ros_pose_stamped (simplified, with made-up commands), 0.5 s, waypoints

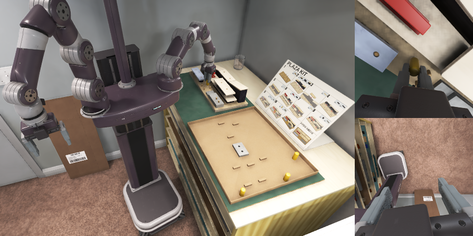R 247 -370 351, 0 0 -100, 0 -100 0, 94. L -195 612 79, 0 1 -100, 95 31 0, 20. Base. Camera 903 -213 919, -66 34 -66, 48 88 -2
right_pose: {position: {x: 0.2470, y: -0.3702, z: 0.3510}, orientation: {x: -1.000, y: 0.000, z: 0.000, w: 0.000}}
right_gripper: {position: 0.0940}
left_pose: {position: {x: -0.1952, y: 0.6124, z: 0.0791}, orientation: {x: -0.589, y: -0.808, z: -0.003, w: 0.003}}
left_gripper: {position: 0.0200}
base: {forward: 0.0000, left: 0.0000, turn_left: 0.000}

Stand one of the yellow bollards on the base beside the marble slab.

right_pose: {position: {x: 0.2471, y: -0.3700, z: 0.3512}, orientation: {x: -1.000, y: 0.000, z: 0.000, w: 0.000}}
left_pose: {position: {x: -0.1944, y: 0.6112, z: 0.0646}, orientation: {x: -0.589, y: -0.808, z: -0.002, w: 0.000}}
left_gripper: {position: 0.0004}
base: {forward: 0.0001, left: 0.0000, turn_left: 0.000}
